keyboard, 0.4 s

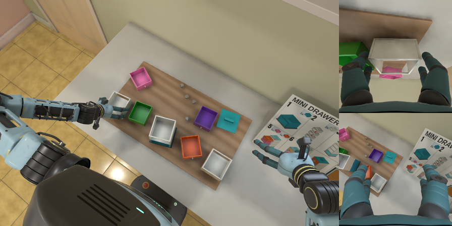R 335 665 142, 0 77 64, 100 0 0, 112, tips 19 -66 131, 19 66 131, -19 66 131, -19 -66 131. L -271 951 400, 23 85 47, -90 0 45, 109, tips 18 63 131, 19 -62 131, -19 -63 131, -19 62 131. Base. Camera 1855, 0 93 36, 100 0 0

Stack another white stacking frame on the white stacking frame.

L> f7 x25 thumb 0 -14 1 index 0 19 2 middle 0 19 2 ring 0 -19 2
